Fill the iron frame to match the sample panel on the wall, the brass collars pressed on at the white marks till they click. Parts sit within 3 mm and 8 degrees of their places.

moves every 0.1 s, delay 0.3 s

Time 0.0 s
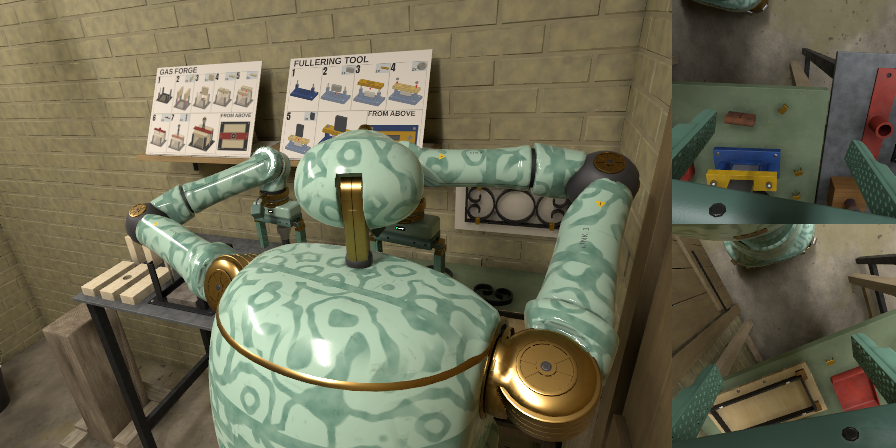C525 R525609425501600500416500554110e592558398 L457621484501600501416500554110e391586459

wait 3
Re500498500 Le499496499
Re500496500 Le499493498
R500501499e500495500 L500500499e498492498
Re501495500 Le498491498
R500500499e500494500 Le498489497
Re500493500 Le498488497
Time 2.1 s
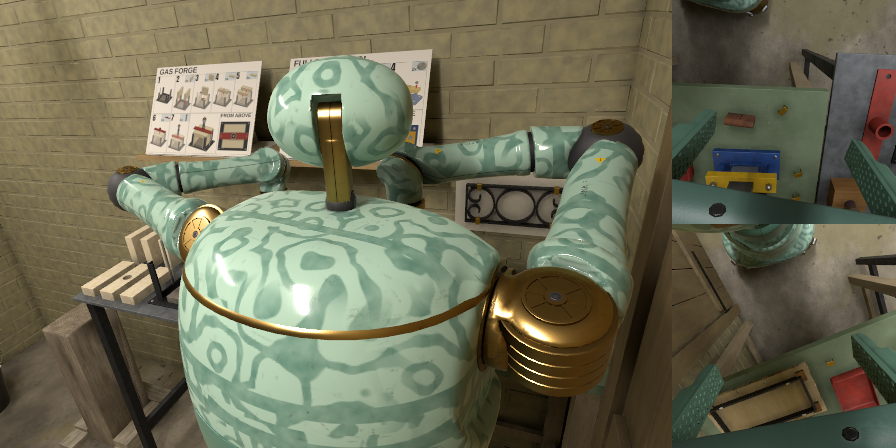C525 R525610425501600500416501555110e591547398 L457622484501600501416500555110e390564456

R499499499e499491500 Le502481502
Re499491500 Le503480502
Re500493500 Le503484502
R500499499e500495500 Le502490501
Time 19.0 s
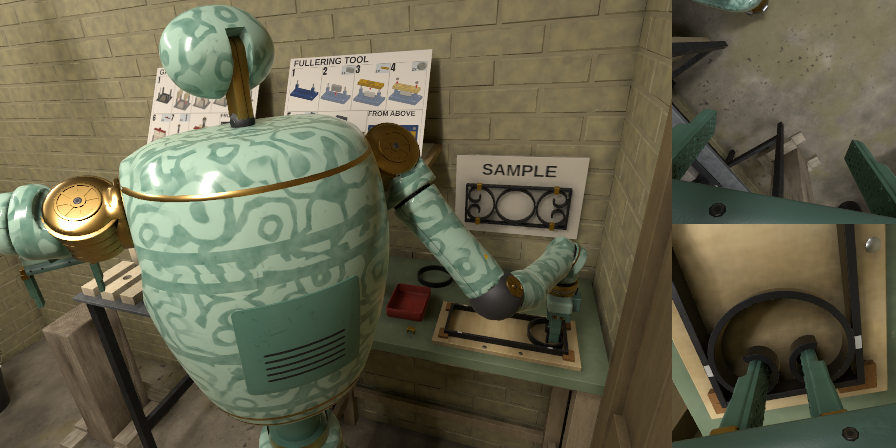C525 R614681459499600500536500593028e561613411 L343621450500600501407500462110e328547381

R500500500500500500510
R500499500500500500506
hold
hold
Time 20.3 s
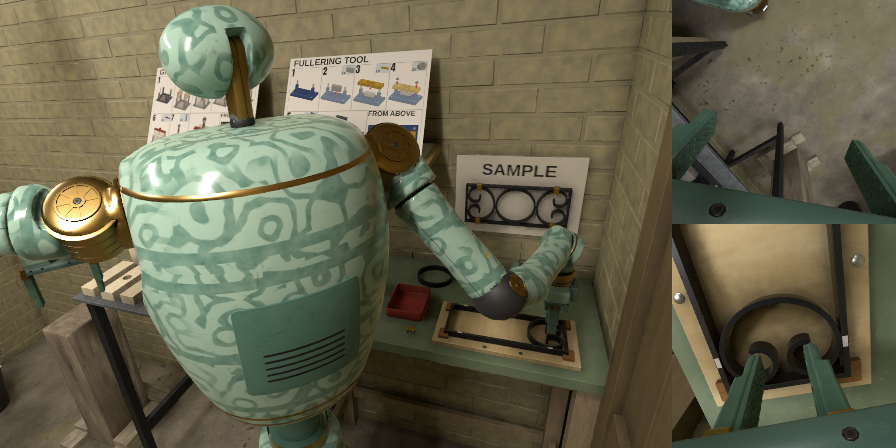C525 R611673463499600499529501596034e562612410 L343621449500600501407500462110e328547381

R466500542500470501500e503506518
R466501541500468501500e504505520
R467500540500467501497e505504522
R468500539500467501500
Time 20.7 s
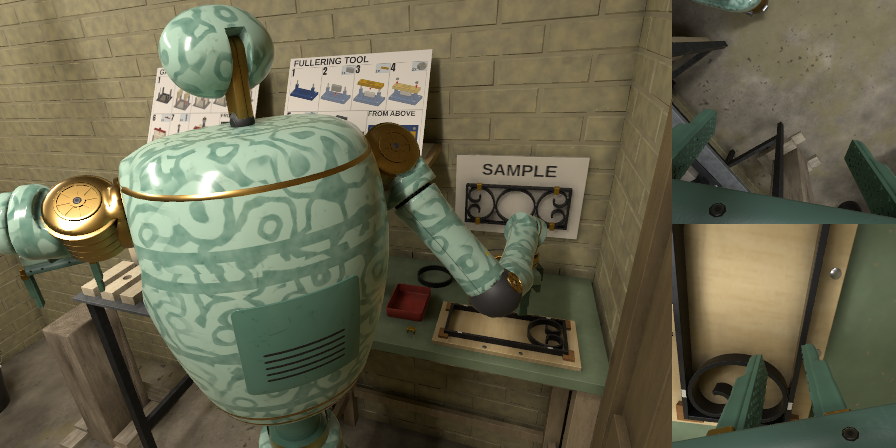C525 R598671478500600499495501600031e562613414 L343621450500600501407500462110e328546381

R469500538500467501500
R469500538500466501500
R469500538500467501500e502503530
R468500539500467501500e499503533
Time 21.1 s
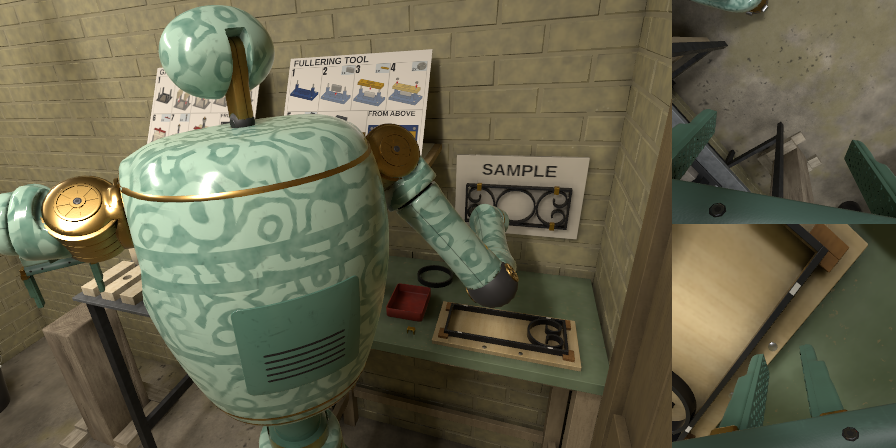C525 R583671495500600499447501585028e564615423 L343621450500600501407500462110e328547381

R467500540501467501497e499502535
R467500541501468501500e496501537
R466501541500469501500e492501540
R466501541500472501500e489501541
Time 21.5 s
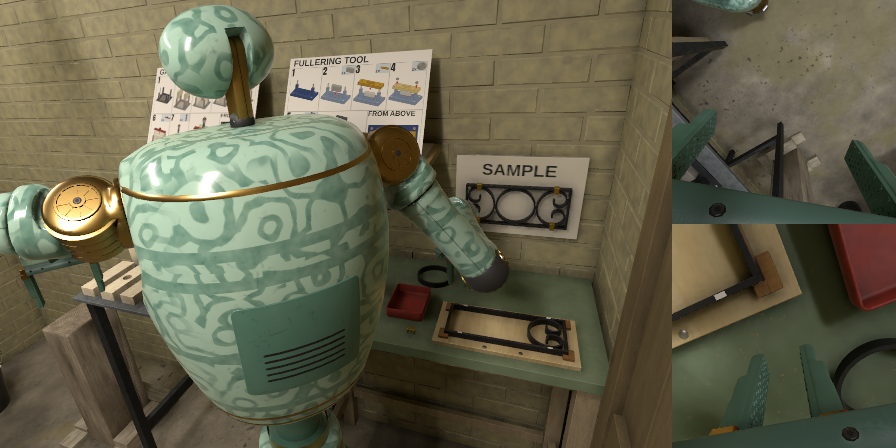C525 R568671512500600499412501547028e565616437 L343621450500600501407500462110e328546381

R468503539501476501500e486502538
R475505530501482501500e485501529
R483507520501489500500
R491505509501495500500
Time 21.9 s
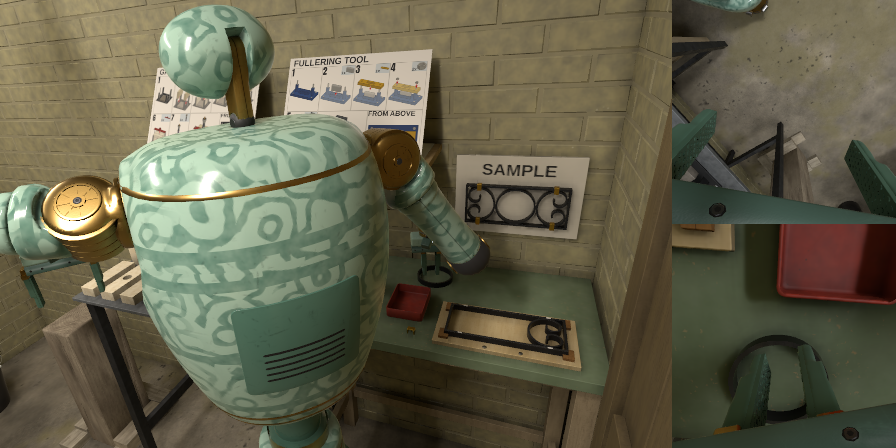C525 R552672532500600500400500499025e560617459 L343621450500600501407500462110e328547381

hold
R500500500
hold
R500501500
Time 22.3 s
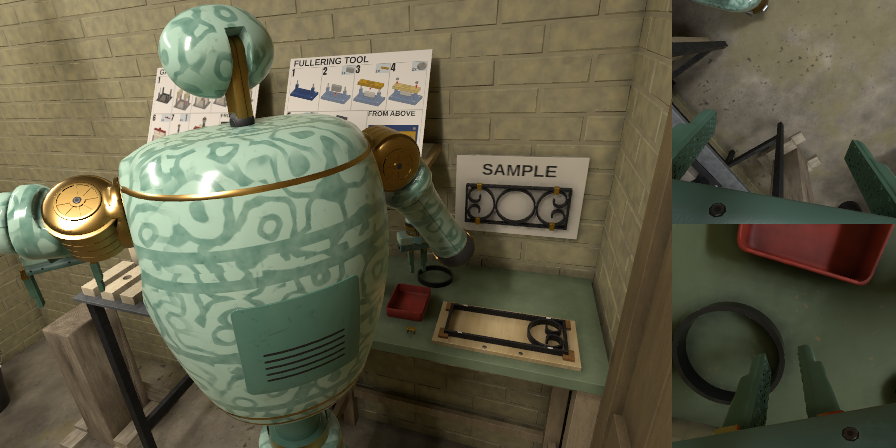C525 R547674537500600500401500488025e556617464 L343621450500600501407500462110e328546381

R502505500
R503510500500500501500
R502514500
R501515500
R500513500
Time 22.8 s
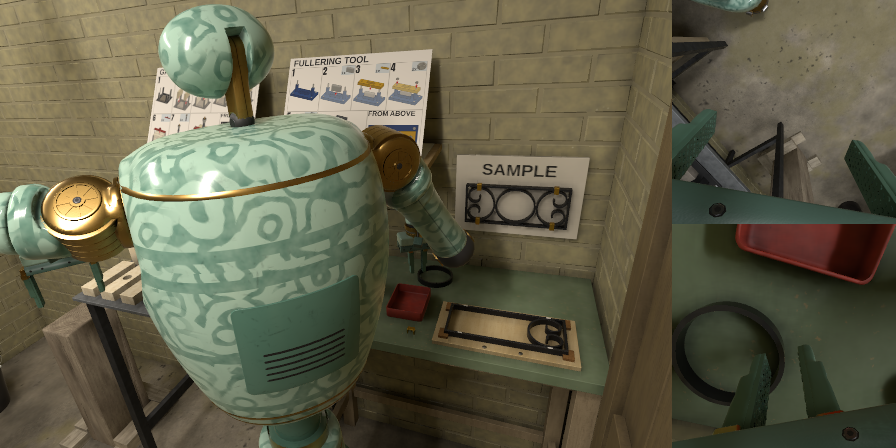C525 R547675537500600500401500488025e556617464 L343621450500600501407500462110e328546381

R500510500500500500500
R500505500
hold
R500500500
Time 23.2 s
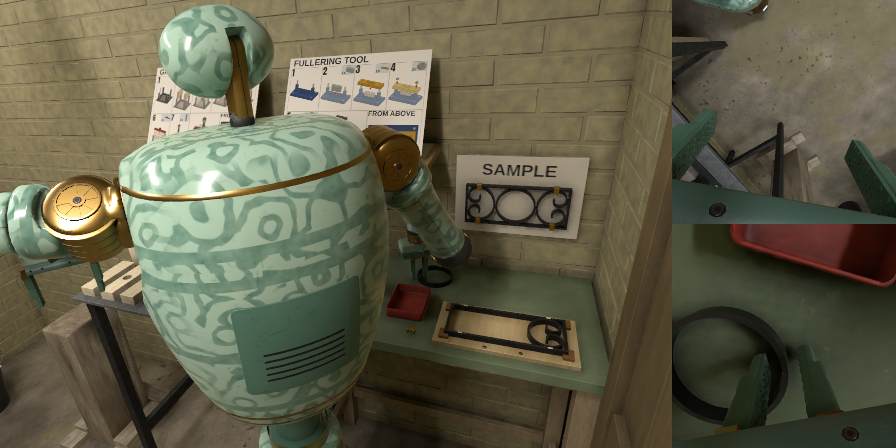C525 R548682537499600500401499488025e554618465 L343621450500600501407500462110e328546381

R500500500500500500475
hold
hold
hold
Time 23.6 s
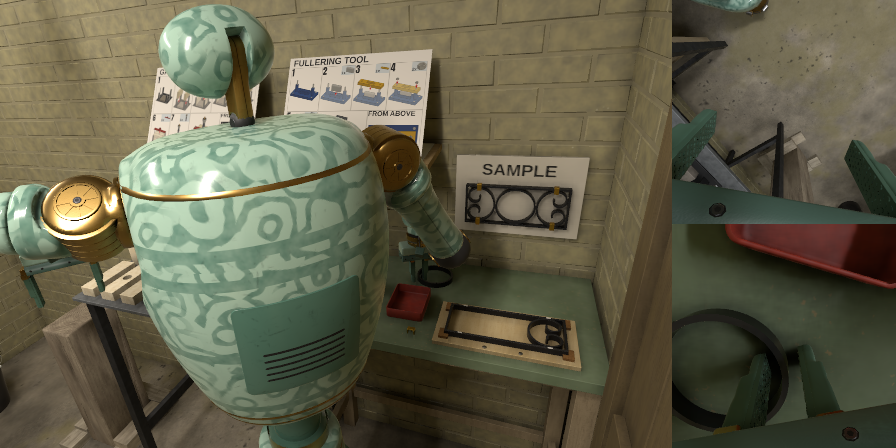C525 R548683538499600500401499488024e554618465 L343621450500600501407500462110e328546381

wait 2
R500490499
R502480497500501500500
R507475485500504500500
R512474471501507500500
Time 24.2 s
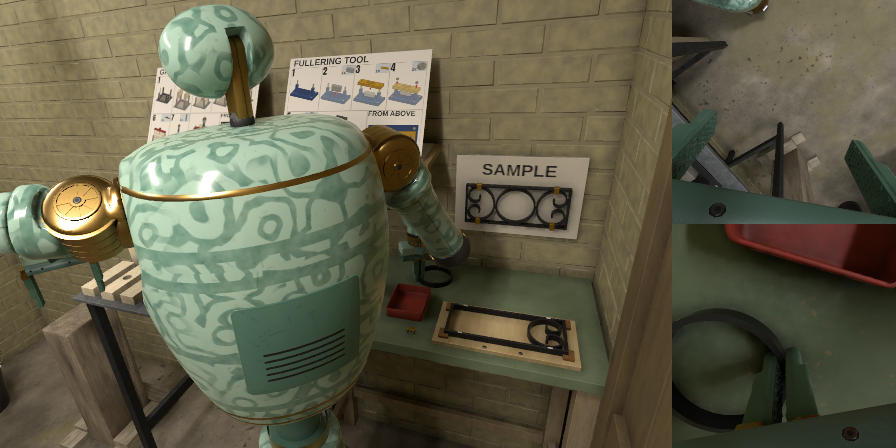C525 R548681537499600500401499488005e554618465 L343621450500600501407500462110e328546381

R517481460501509500500
R520490454501510500500e516498454
R520496453501510499500e510499451
R520499453500511499500e506497451
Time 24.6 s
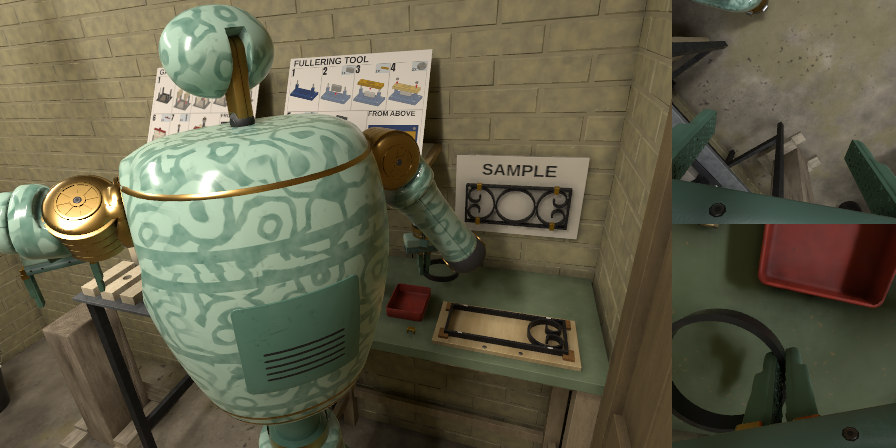C525 R553672526499600502400499498005e563616452 L343621450500600501407500462110e328546381

R521499452500512499500
R521499452501512499500
R521499452501512499500
R520499452501511499500e490492453
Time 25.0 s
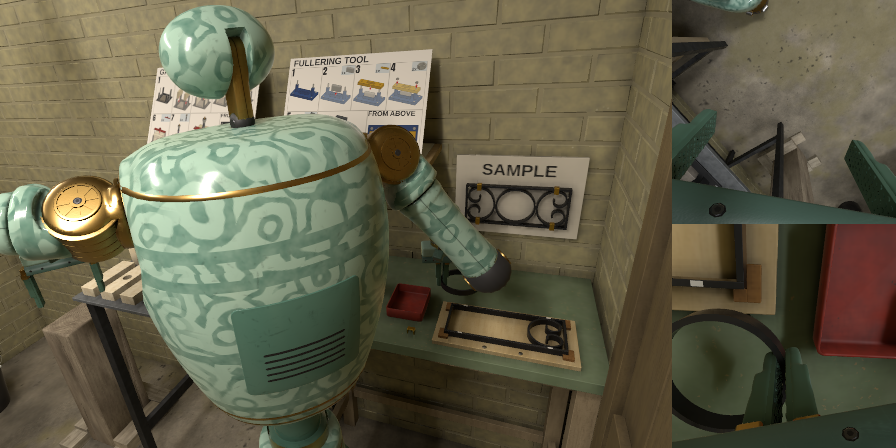C525 R560671509499600503401499512005e566616436 L343621450500600501407500462110e328547381

R519500453501510499500
R519501456500509499500
R515504466500506499500
R510506477500503499500
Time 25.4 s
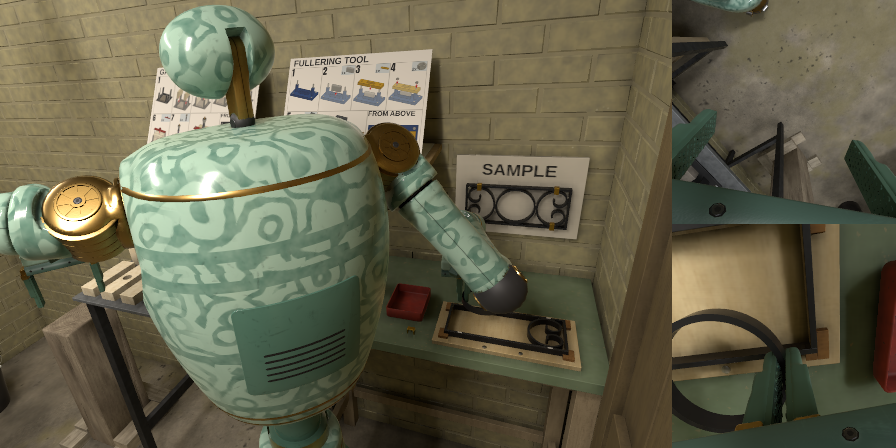C525 R571671485501600506405499531005e563611409 L343621450500600501407500462110e328547381

R505504489500502499500
R501501497
hold
hold
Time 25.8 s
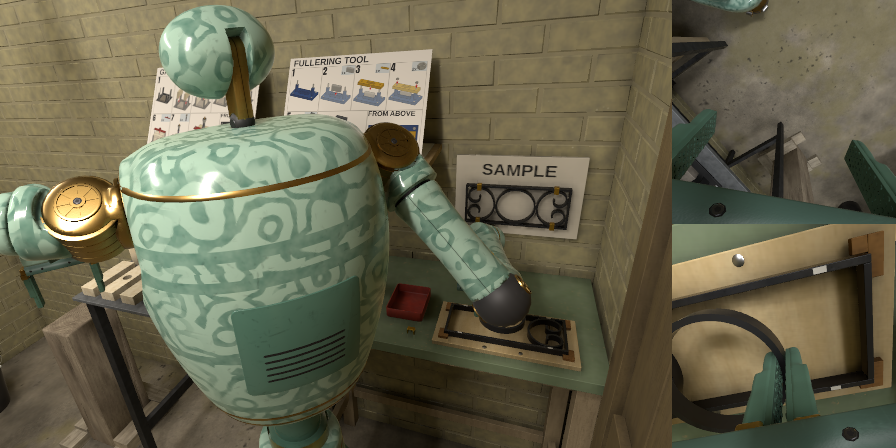C525 R576674474502600506407499537005e560608400 L343621450500600501407500462110e328547381

R501502500499499500500
R503506500
R502508500
R501507500
R500504498
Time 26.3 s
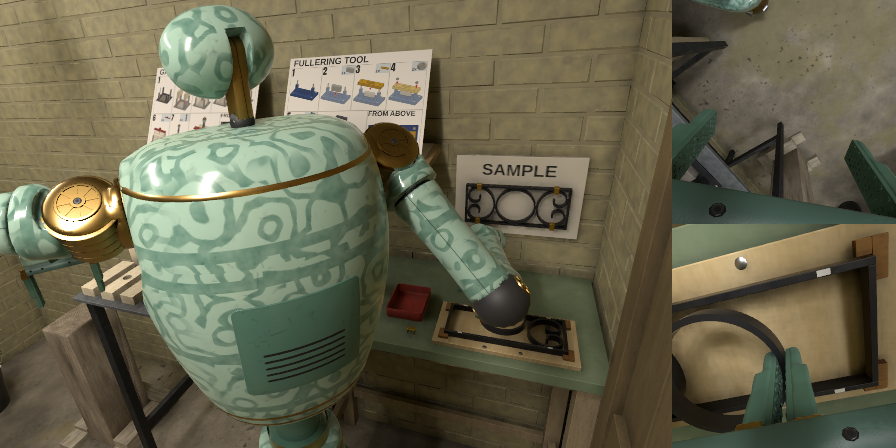C525 R576674474502600506407499537005e560608401 L343621450500600501407500462110e328547381

R499501497500500500500
R499502498499500501500e497503501
R500504500498500501500
R501505500497500501500
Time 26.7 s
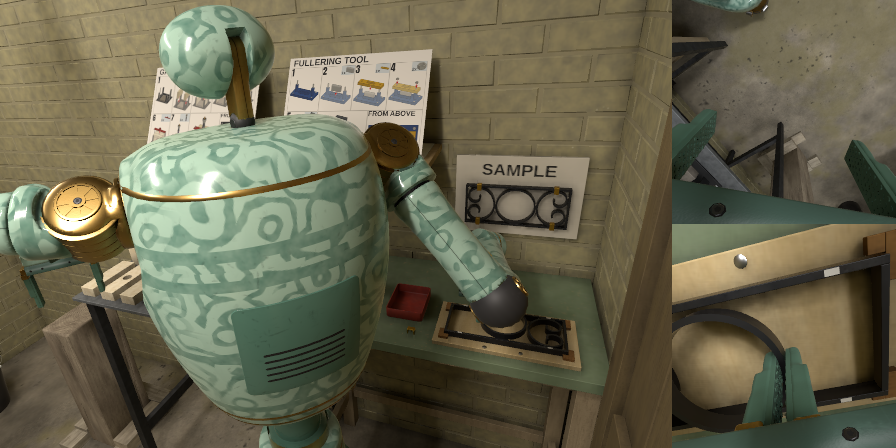C525 R576678474501600505407499537005e559609401 L343621450500600501407500462110e328547381

R502505500496500501500
R502505500
R501504500499500500500
R501502499
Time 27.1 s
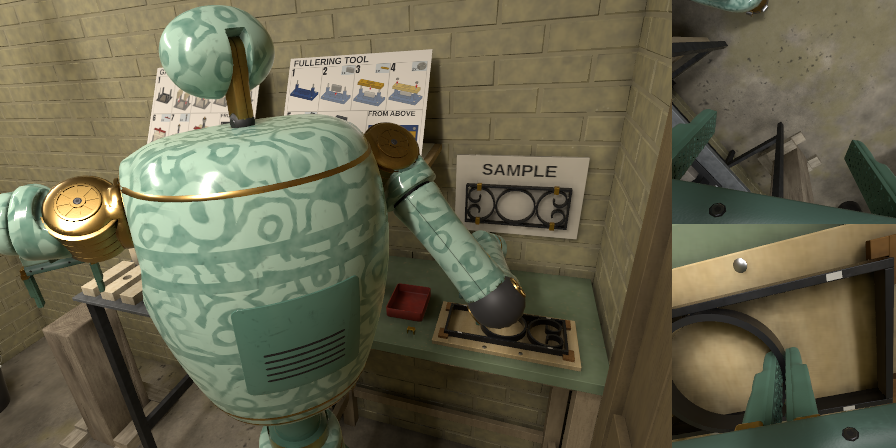C525 R576679474500600503407499536005e559610403 L343621450500600501407500462110e328547381

hold
hold
hold
R501501500500500500510
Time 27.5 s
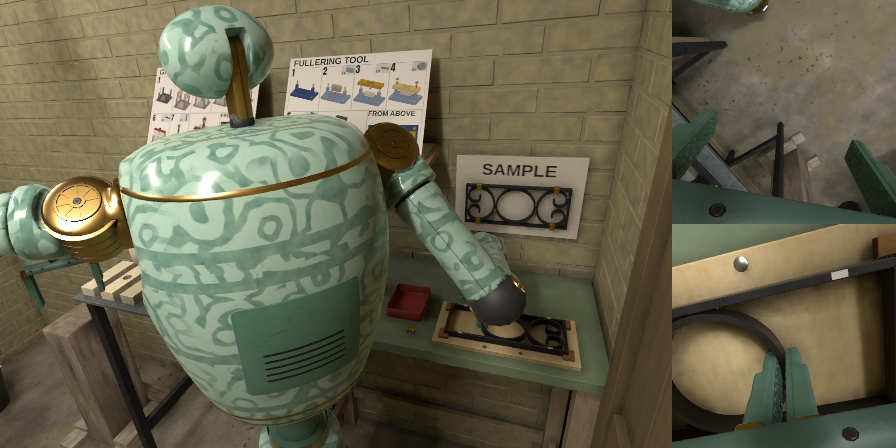C525 R577681474499600500407499536005e560611404 L343621450500600501407500462110e328547381

R501501500500500500509
hold
hold
hold
hold
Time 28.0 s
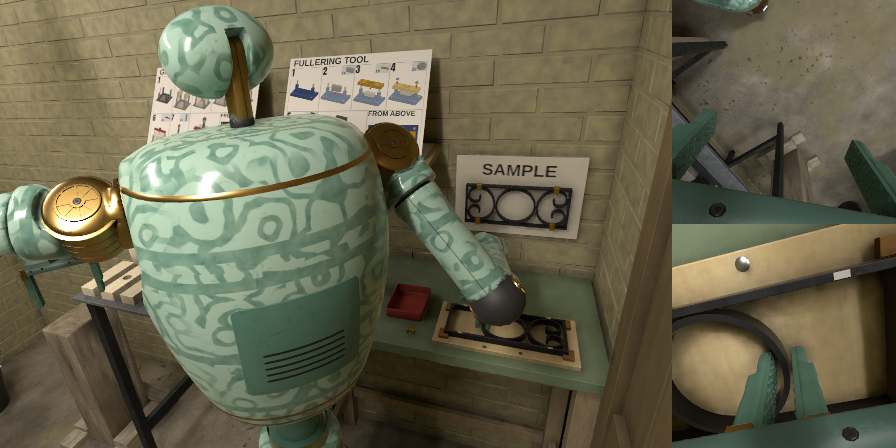C525 R577681474499600500407498536014e560611404 L343621450500600501407500462110e328547381

R500491500
R498481502
R490478512
R481480525500501500503
R473487536500502500500
R469495542500503500506e505514537
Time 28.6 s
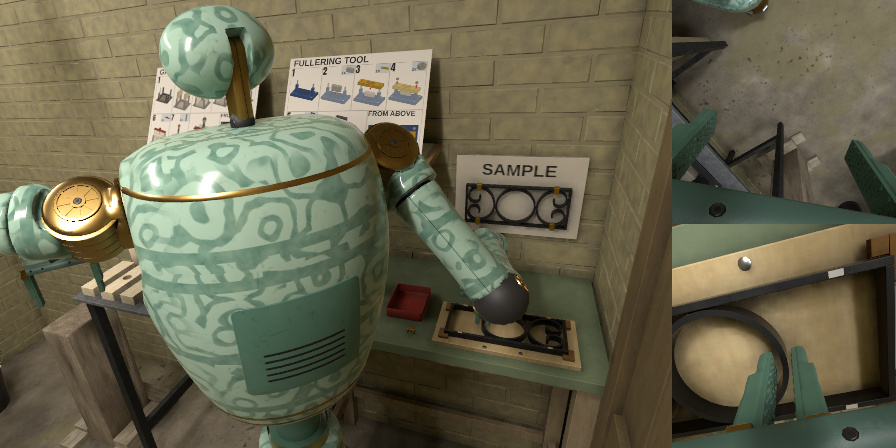C525 R577677474499600500407499537014e561609404 L343621450500600501407500462110e328547381

R467499544500503500500e500517542
R467500544500503500506e498516545
R467500544500503500500e495514546
R466500544500503501506e491513546
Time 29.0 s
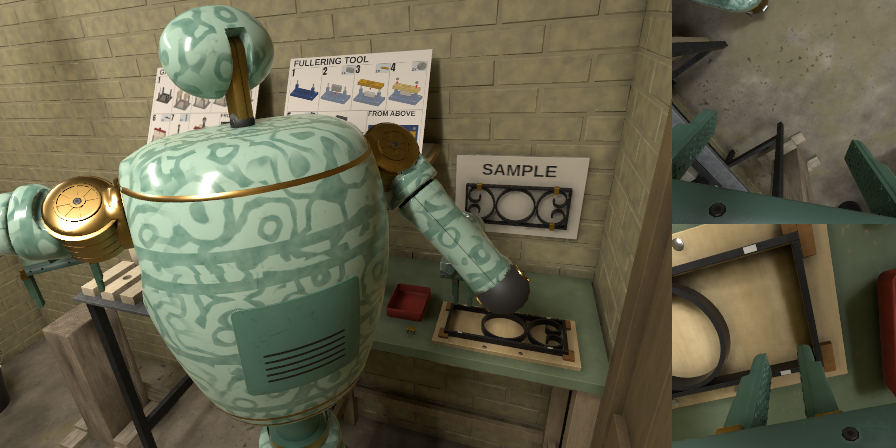C525 R564671491499600500408499540023e564614420 L343621450500600501407500462110e328547381

R466500544500504501500e486511546
R466500544501504500507e482510546
R467500544501503500500e479508545
R467500544501503500500e475506545
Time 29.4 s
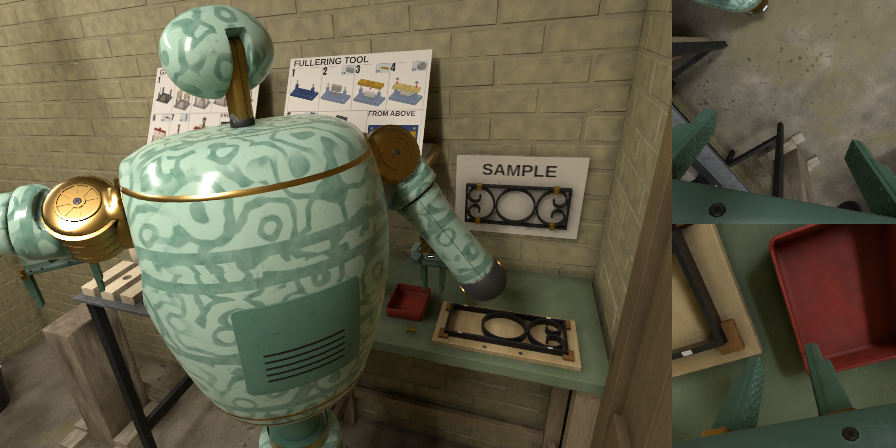C525 R550671508499600499410500543035e562619435 L343621450500600501407500462110e328547381

R466500544501504501500e472503544
R465500543501504501500e470500543
R466500543501503500500e468496543
R466501544501503500500
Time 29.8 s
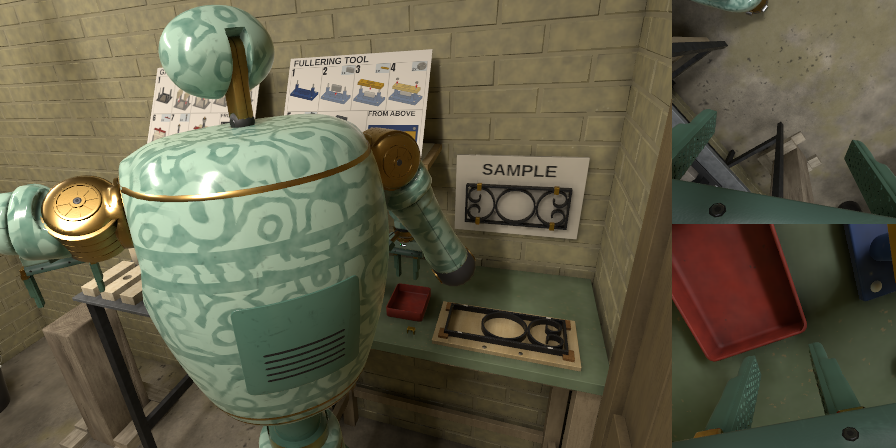C525 R535671527500600499412500548042e552622456 L343621450500600501407500462110e328546381

R465502543
R467504541501502501500
R475507532
R483509520501501500500
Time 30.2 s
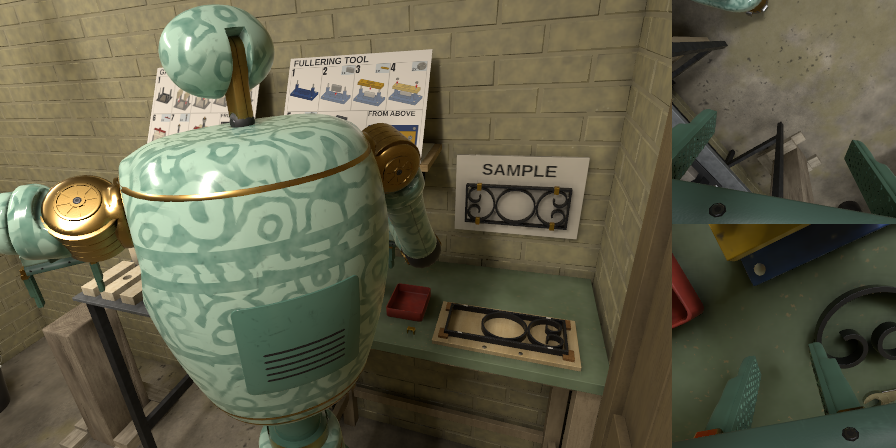C525 R518671549500600499416500554042e534618480 L343621450500600501407500462110e328546381

R491507509
R497503502
hold
hold
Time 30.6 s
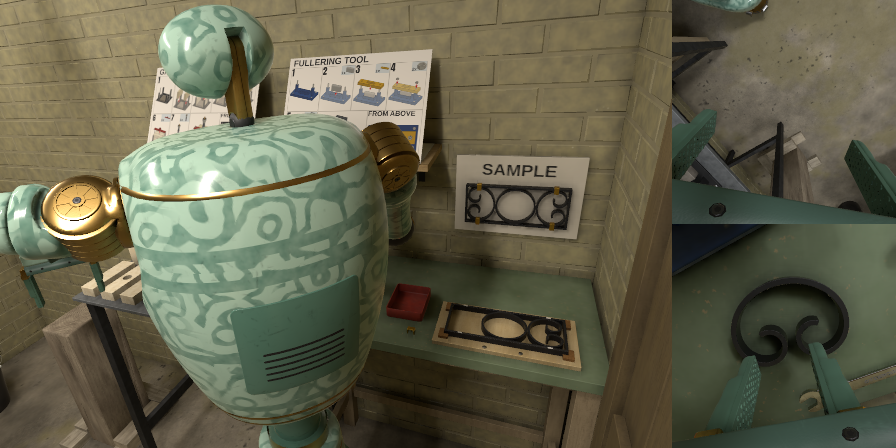C525 R508674561500600499417501556042e525612490 L343621450500600501407500462110e328546381

hold
hold
hold
R500500499
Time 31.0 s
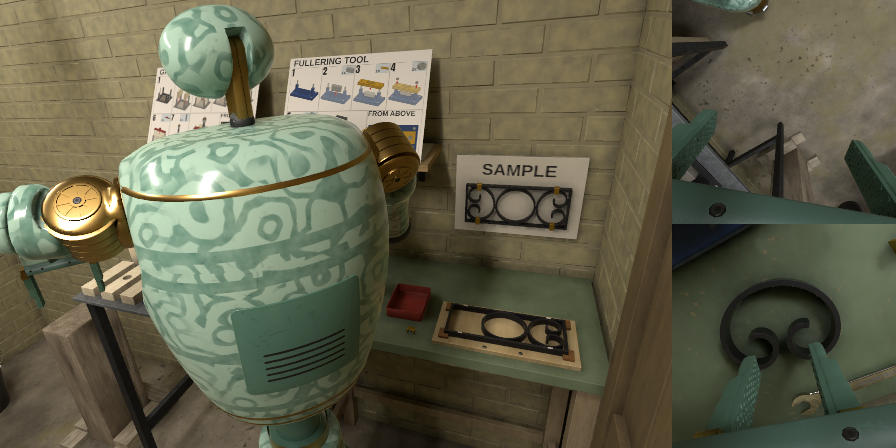C525 R507674561500600500417500556042e525612490 L343621450500600501407500462110e328546381

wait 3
R500505499
R499510499
R499512499
R499513499
R500512499
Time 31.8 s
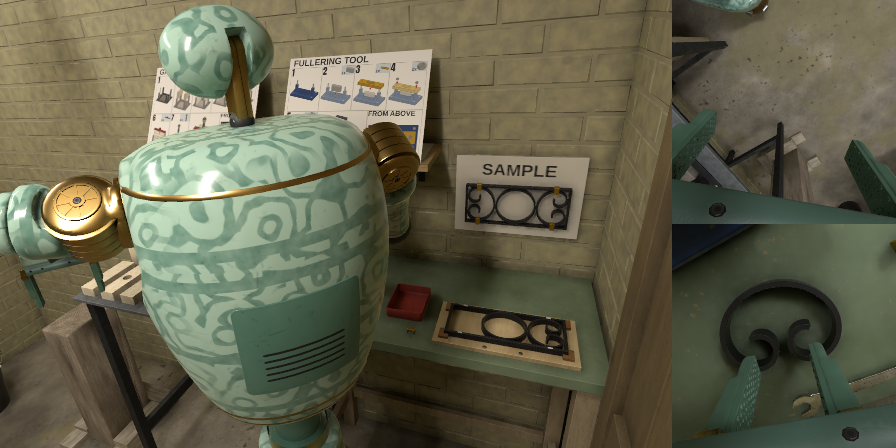C525 R507675560500600500417500555042e525613490 L343621450500600501407500462110e328546381

R500509499
R500505500
R500501500
hold
